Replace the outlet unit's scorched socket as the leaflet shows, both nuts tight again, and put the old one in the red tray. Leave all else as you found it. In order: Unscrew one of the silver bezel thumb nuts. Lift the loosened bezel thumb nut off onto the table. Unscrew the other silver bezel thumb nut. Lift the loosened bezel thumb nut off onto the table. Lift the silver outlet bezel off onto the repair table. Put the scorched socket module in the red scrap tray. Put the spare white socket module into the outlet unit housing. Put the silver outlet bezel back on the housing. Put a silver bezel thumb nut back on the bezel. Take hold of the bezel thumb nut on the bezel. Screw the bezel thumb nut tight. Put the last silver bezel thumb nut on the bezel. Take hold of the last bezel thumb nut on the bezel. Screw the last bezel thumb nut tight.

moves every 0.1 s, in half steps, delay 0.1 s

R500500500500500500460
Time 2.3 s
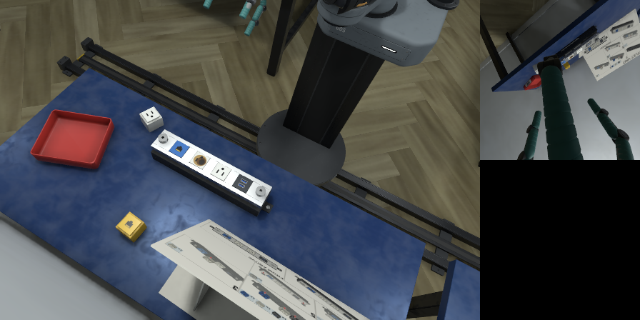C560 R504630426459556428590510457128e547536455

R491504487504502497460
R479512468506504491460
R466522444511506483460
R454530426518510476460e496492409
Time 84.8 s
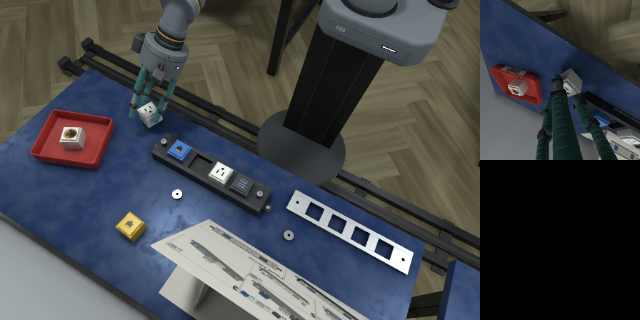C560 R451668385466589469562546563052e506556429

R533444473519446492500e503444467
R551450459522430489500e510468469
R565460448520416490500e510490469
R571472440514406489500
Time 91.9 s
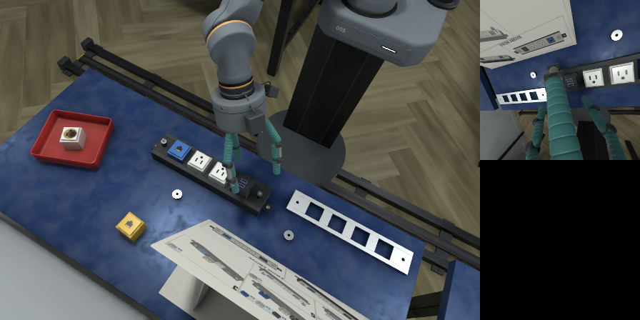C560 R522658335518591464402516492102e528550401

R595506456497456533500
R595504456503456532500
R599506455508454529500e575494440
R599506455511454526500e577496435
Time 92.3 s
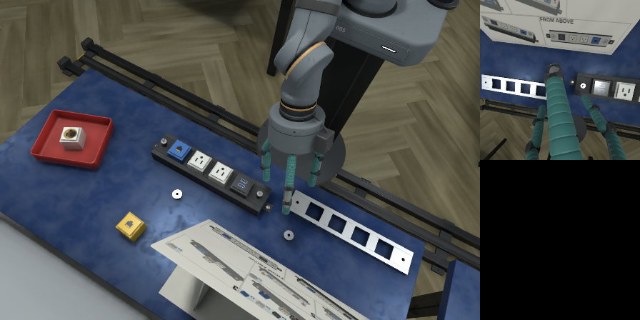C560 R543659326507595469409493459102e545547391

R598506460517456521500e575504427
R598506460520456518500e575512427
R596510460521456514500e571526426
R590522463521460512500
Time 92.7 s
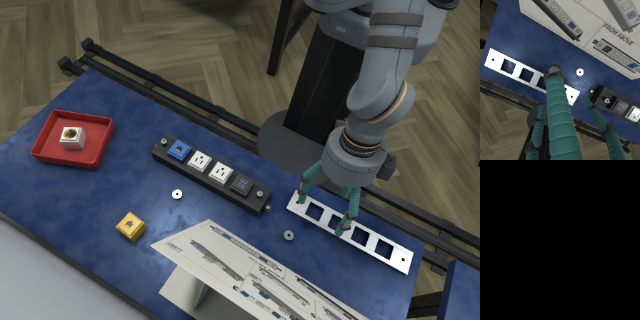C560 R564660317502599484430490429102e561550375

R577546468522464508500
R556564476519468504500
R530562488513476502500
R510544498506486501500
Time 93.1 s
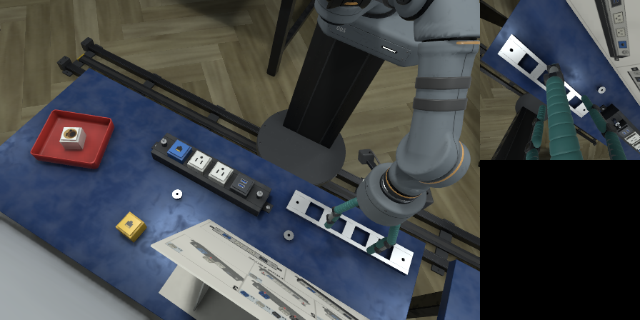C560 R577672311500600499449499414102e571562359

R500520500502494500500
hold
hold
hold
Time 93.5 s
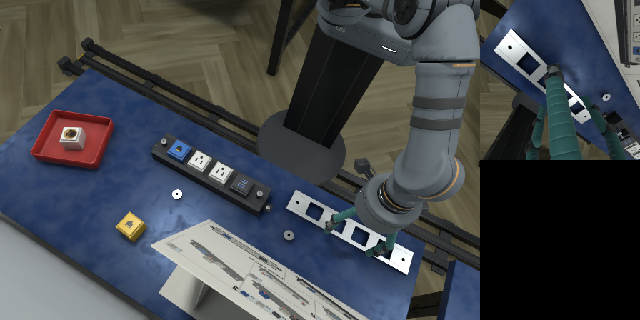C560 R577675311500600500451500413102e571565358

hold
R500500500
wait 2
R500514500500500500494
R500528500502502502500
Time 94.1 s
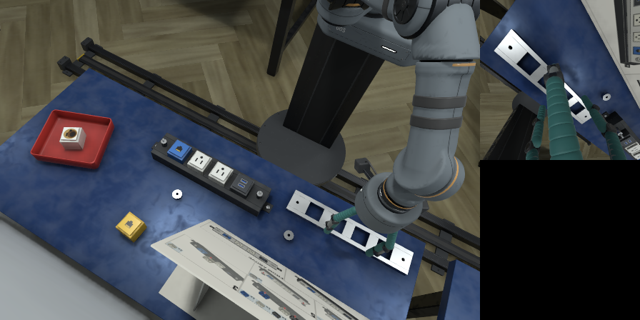C560 R577676311500600500451500413101e571565357

R500532500
R500528500
R500522502
R500518500500500498474
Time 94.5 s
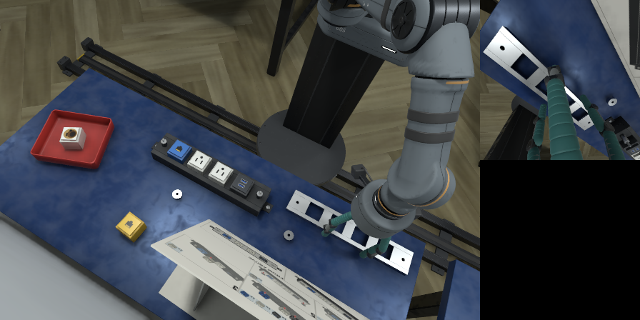C560 R577682312500600501451501413096e572569355

R500512500
R500506500
hold
hold
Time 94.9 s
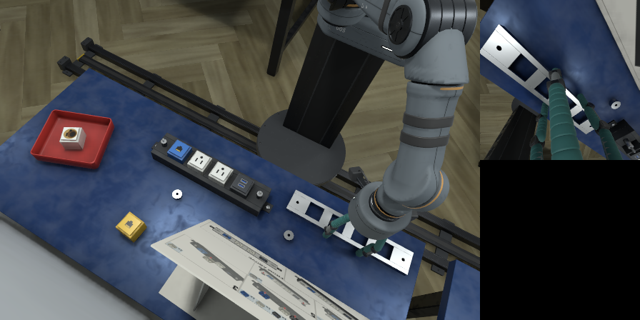C560 R577684312501600501451502413082e572571355

hold
hold
hold
R498476500
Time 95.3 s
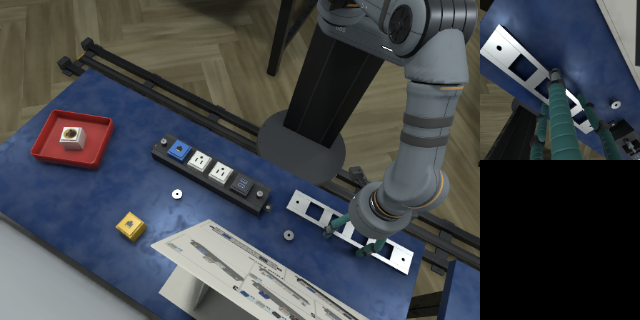C560 R577684312501600501451502413081e572570355

R494448501
R481424508
R464414515
R442426524500500500500
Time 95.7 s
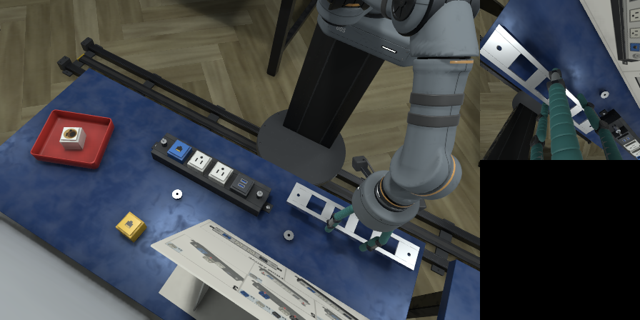C560 R573669313500600501451501413081e569560360

R419446531
R406470538
R402484539
R400492539
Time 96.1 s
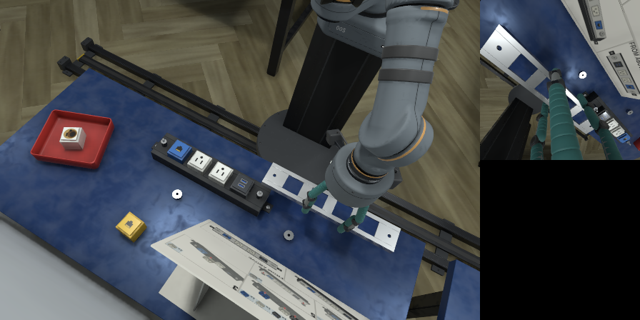C560 R554661321501600500451501413081e557553369

R400492539
R400492541
R400492541
R402492540500500502500
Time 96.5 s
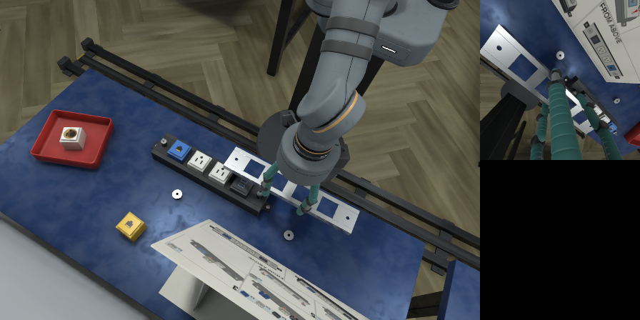C560 R532660330501600501451501413081e544551376

R402492539
R402492539
R400492539
R400494539e444514536
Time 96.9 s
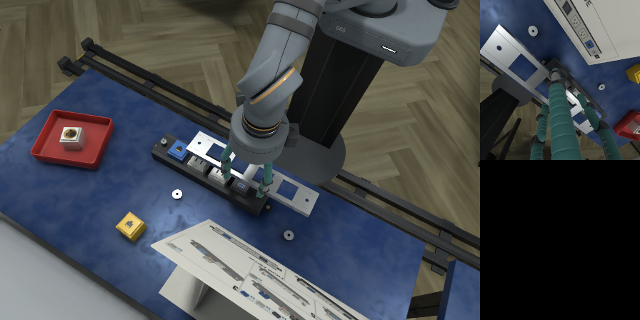C560 R511658338501600501451501413081e532552383

R406504538498500500500e445518530
R425530532e452526514
R449552521
R475552507
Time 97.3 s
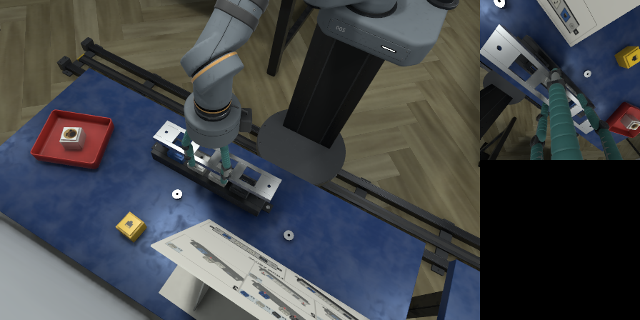C560 R494664345501600500451501413081e521558386

R492536502
R500516500
R502504500
hold
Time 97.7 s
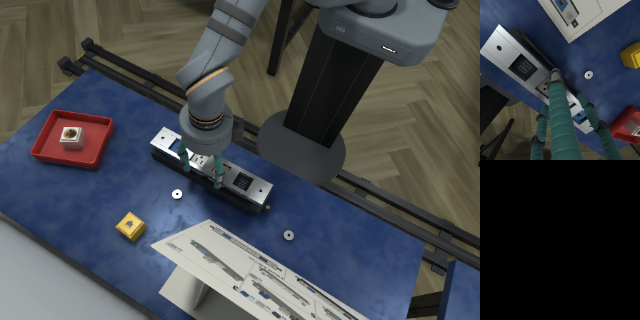C560 R493669345500600500451500413081e520561385

R500500500
hold
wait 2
R500500500496500503500
R500502502491500504500
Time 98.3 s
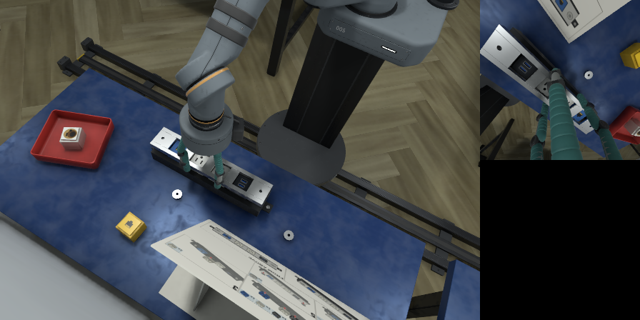C560 R493670345500600499451499413081e520560386

R500504502489500504500
R500504502493500504500
R500504502496500501500
hold
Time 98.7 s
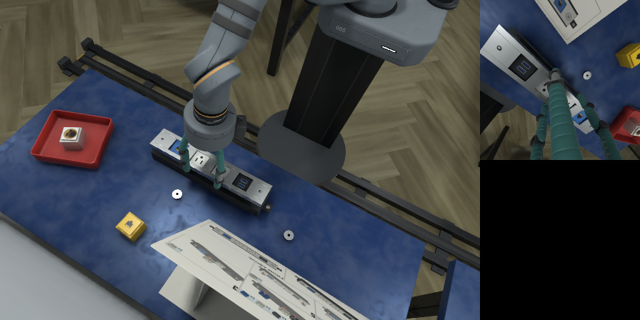C560 R493671346497600493451492413081e520558388

R501502504
R497504507
hold
hold
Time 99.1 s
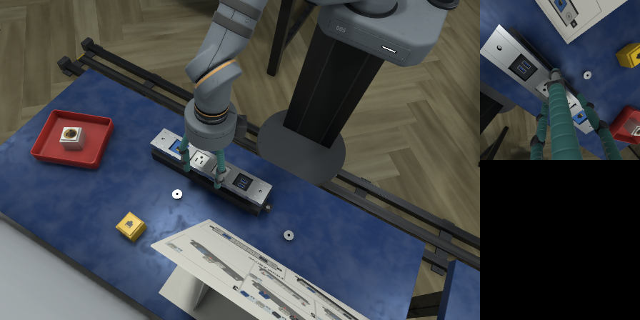C560 R493671346496600493451492413081e520558389

R501504504
R502506502
R506506501
R508506498
hold
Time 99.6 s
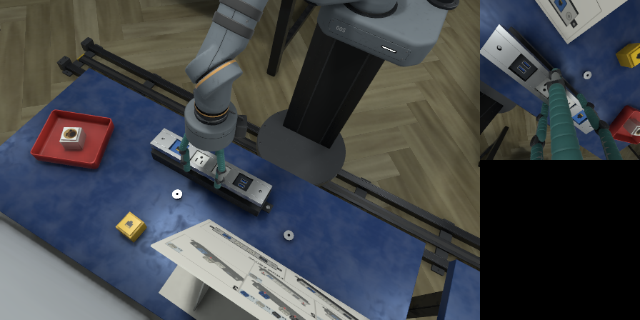C560 R493671346496600493451492413081e520558388

hold
R502506502
R498504502
R496500503504500499500
